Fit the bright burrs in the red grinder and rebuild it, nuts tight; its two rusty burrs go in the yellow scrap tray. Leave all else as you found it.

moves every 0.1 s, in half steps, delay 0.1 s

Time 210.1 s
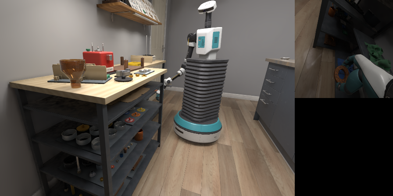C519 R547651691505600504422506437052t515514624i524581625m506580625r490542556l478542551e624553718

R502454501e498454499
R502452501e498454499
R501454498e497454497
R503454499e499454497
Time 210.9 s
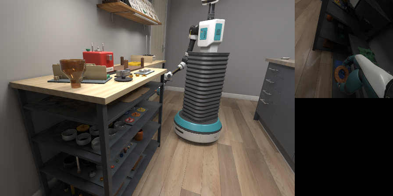C519 R547634692505600504422506437052t515514624i524581625m506580625r490542556l478542551e624534717

R503454499e497452497
R503454499501500498500e497452497
R503452499e497452497
R502452501e496452499
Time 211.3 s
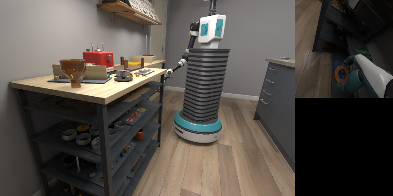C519 R548625692505600504422506437052t515514624i524581625m506580625r490542556l478542551e624525716

R502456501e495452496
R503462499e489452494
R501468498e490458492
R501474498e493470495
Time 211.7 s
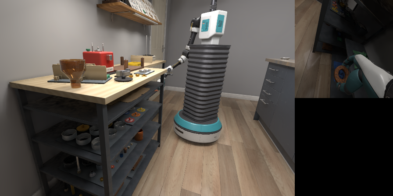C519 R548617692506600504422507438052t515514624i524581625m506580625r490542556l478542551e623515716

R500482500e496484499
hold
hold
hold
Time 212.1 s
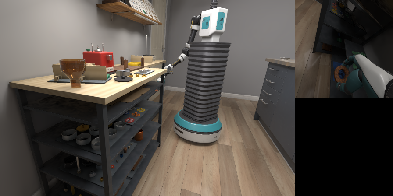C519 R548614692506600504422507438052t515514624i524581625m506580625r490542556l478542551e622511715

R500472496500502500500
R497444490500504500500
R496414488502506501500
R495396485502508501500
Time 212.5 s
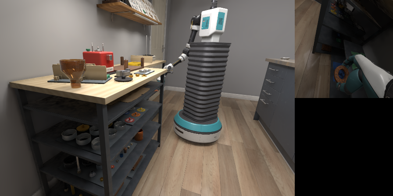C519 R548610691506600504421507438052t515514624i524581625m506580625r490542556l478542551e625511717

R495384483500510500500
R492380482500510500500
R492382482500508500500
R492382482500508500500
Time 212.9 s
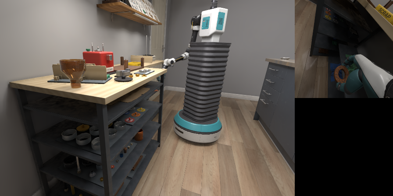C519 R547589689506600504418507444052t515514624i524581625m506580625r490542556l478542551e635511723

R492382482500508500500
R492380482500510500500
R492382480500510500500
R492382480500508500500
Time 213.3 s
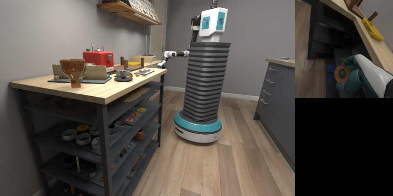C519 R545566686506600504414507449052t515514624i524581625m506580625r490542556l478542551e637511725

R492382480500508500500
R492386482500508500500
R484386481500510500500
R474388478500510500500
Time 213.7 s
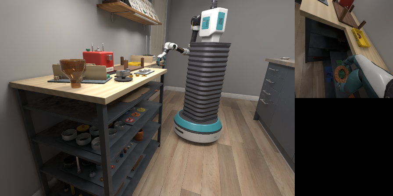C519 R544543682506600503411506454052t515514624i524581625m506580625r490542556l478542551e633511723

R455398473500512500500
R436410470500512500500
R416430469500514500500
R403450468501514498500
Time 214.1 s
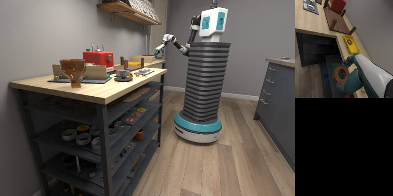C519 R536523677506600502408506461052t515514624i524581625m506580625r490542556l478542551e620511713

R396472470501514498500
R391484471500512500500
R393494471499512502500
R393498471499512502500
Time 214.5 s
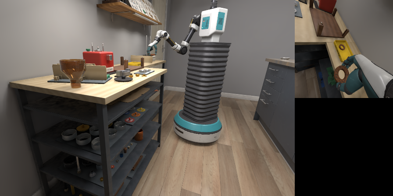C519 R515517671508600502405508470052t515514624i524581625m506580625r490542556l478542551e600504702

R393500471499514502500
R395502472501512503500
R403508475500512504500
R410516478499510504500
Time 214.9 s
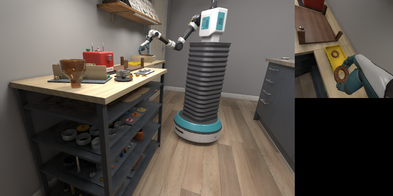C519 R493518666508600501403508479052t515514624i524581625m506580625r490542556l478542551e585493692

R426528481499508502500
R442536485501506503500
R466542489501504503500
R487540495
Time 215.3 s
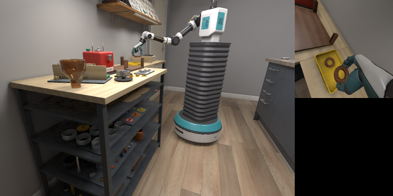C519 R477523662508600501402508485052t515514624i524581625m506580625r490542556l478542551e575480685

R498526499
hold
hold
R504496500
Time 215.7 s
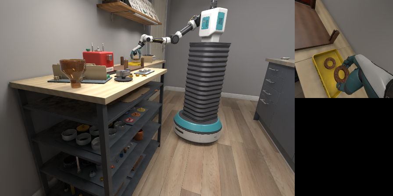C519 R475529661507600501401507485052t515514624i524581625m506580625r490542556l478542551e573478684

hold
R504500500499502502500
R508506503
R509516505
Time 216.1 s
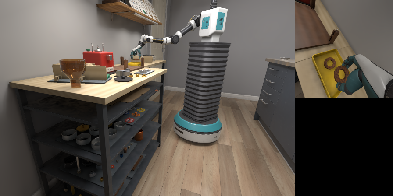C519 R475530661506600501401506486052t515514624i524581625m506580625r490542556l478542551e574478684

R507520505501500503500
R504528501
R504540500
R504542500
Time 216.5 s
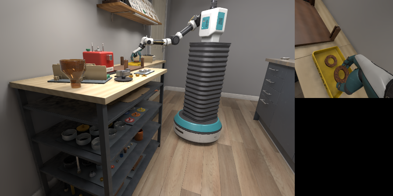C519 R475536662505600501401506486052t515514624i524581625m506580625r490542556l478542551e575480684

R503530499
R503514499
R503502499
hold
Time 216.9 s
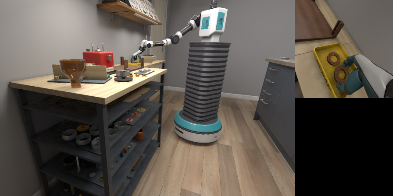C519 R475542662505600501401505486052t515514624i524581625m506580625r490542556l478542551e574479683

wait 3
Rt501521496i499489499m501489498
Rt500501500i500500501m500499500
Rt500498500i500502500m500502500
Rt500497500i500504500m499504500
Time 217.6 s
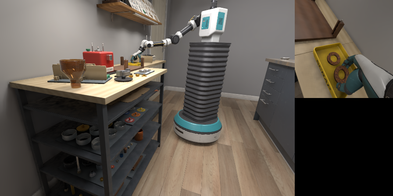C519 R475542662505600501401505486053t515513624i524582625m506581625r490542556l478542551e574479683

Rt500491500i500509500m500508500r500499502l500499501
Ri500509500m500509500r500497503l500500503
Rt500496500i500508500m501508500r500498506l500499503
Rt500501500i500505499m501506500r500499504l501498506
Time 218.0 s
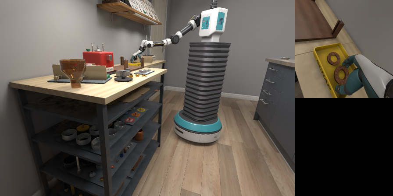C519 R475542662505600501401505486068t515505625i524589626m506588625r490541558l478541552e574479683

Rt500503500i500499500r500500503
Ri500494500r500500502
Ri500493500m500502500r500500502l500500502
Rt500501500m500501500r500500502l500500502
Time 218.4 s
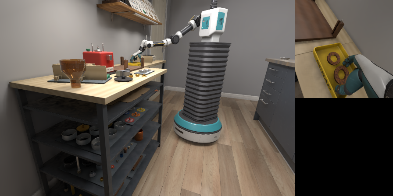C519 R475542662505600501401505486070t515506625i524591625m507592625r490540562l479539558e574479683

Rr500500502
Rm500500501r500500502
Rm500499501
hold
Rm500499500
Rm500498500
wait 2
R504486500m500498500
R504466500m500497500
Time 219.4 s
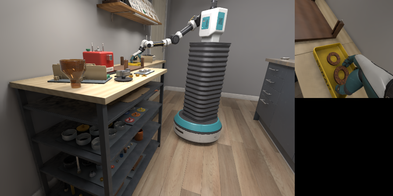C519 R475542662505600501401505486067t515507625i524586625m507591625r490540566l479539560e574479683

R506444500m500497500
R509434503500502500500m500497500
R524434509500506500500
R545436517500512500500
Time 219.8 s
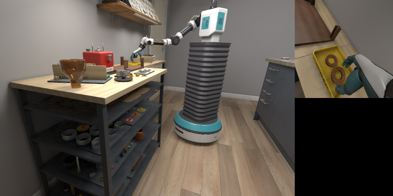C519 R476534662505600501401505487065t515507625i524586625m506588625r490540566l479539560e576481685

R563436525499516502500
R576432530501518503500
R583426535501520503500
R587424534501522503500
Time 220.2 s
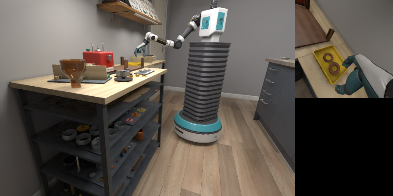C519 R487521667504600500400504496064t515507625i524586625m506587625r490540566l479539560e584492689

R589422537500522500500
R589422535500522500500
R587422536502522501500
R586426534501522503500
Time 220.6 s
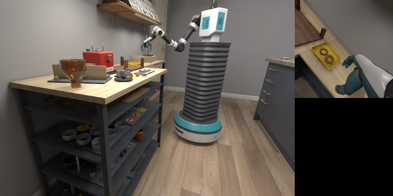C519 R504506675502600500401502511064t515507625i524586625m506586625r490540566l479539560e592499693

R577432533501520503500
R561452525500516500500
R541474515501510498500
R521492508501506498500
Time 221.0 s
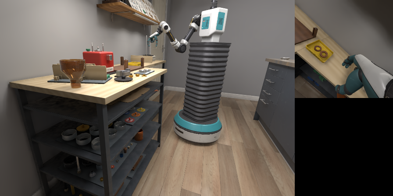C519 R519494681500600500403500525064t515507625i524586625m506586625r490540566l479539560e597501692

R509496503
hold
hold
hold
hold
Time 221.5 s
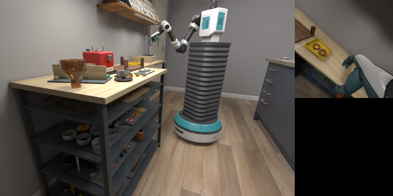C519 R521493683501600500404501527064t515507625i524586625m506586625r490540566l479539560e597501692

R501496496
R504496495
R504496495
hold
hold
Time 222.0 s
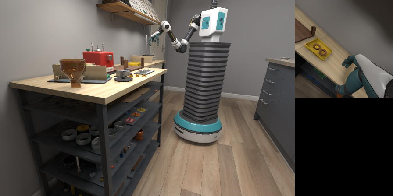C519 R521493682501600500404501527064t515507625i524586625m506586625r490540566l479539560e598501692

hold
B501502499
B503505498
B506509497
B509513496
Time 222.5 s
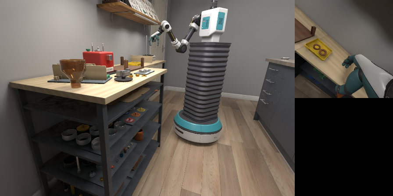C519 R521493682501600500404501528064t515507625i524586625m506586625r490540566l479539560e598501691

B511517495
B513521494
B516525492
B518528491
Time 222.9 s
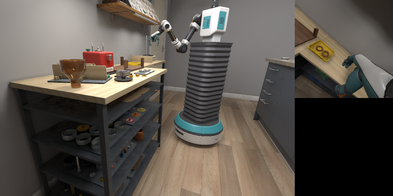C519 R521493674501600500404501529064t515507625i524586625m506586625r490540566l479539560e597501683

B521531490
B522534489
B525538488
B527542487
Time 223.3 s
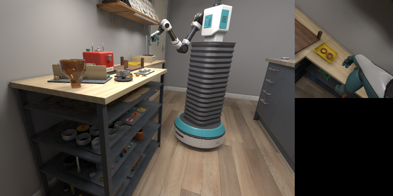C519 R520493663501600500405501532064t515507625i524586625m506586625r490540566l479539560e597501670

B529544486
B531547485
B532549484
B534552483
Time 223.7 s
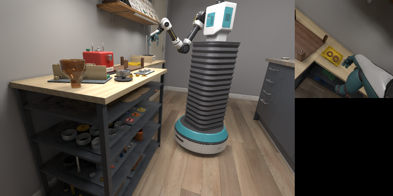C519 R518493646500600500407500536064t515507625i524586625m506586625r490540566l479539560e595501651

B535554482
B537556482
B539558482
B540560481
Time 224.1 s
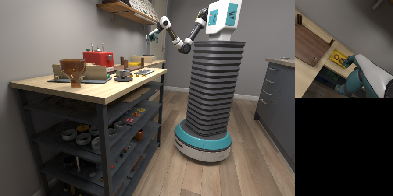C519 R515493627500600500409501541064t515507625i524586625m506586625r490540566l479539560e592501628

B540561480
B541563480
B543564479
B543565479
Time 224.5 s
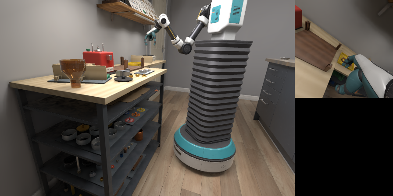C519 R509493604500600500411501546064t515507625i524586625m506586625r490540566l479539560e587501602

B544566479
B543565479
B544566478
B543565479
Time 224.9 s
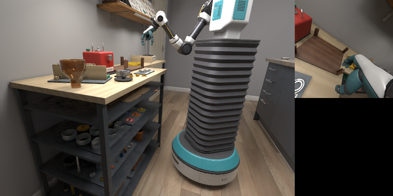C519 R503493581500600500414501551064t515507625i524586625m506586625r490540566l479539560e580501574

B543565480
B544566479
B543565479
B541562480
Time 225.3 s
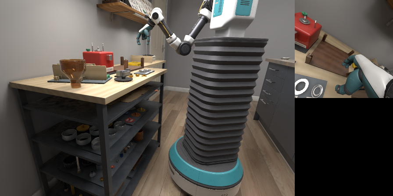C519 R494493558500600500417501556064t515507625i524586625m506586625r490540566l479539560e571501546

B541562480
B541561480
B539560481
B538558481
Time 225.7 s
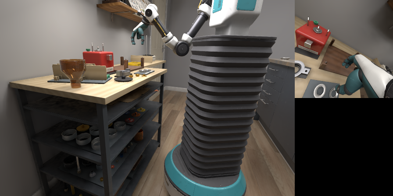C519 R485493538500600500421501561064t515507625i524586625m506586625r490540566l479539560e561501521

B536555482
B535553483
B534551484
B532548484
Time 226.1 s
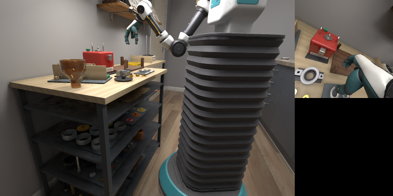C519 R476493519500600500424501565064t515507625i524586625m506586625r490540566l479539560e551501499

B530545485
B527542487
B525539488
B523536488
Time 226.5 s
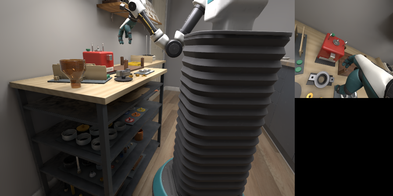C519 R468493505501600500427501568064t515507625i524586625m506586625r490540566l479539560e542501481

B521533489
B519530491
B517526492
B515522493
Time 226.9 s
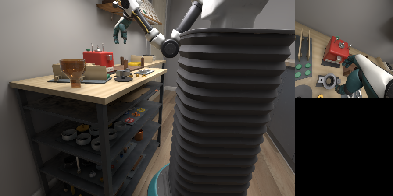C519 R462493495501600500429501570064t515507625i524586625m506586625r490540566l479539560e535501468

B512519494
B510515495
B507511496
B505507498
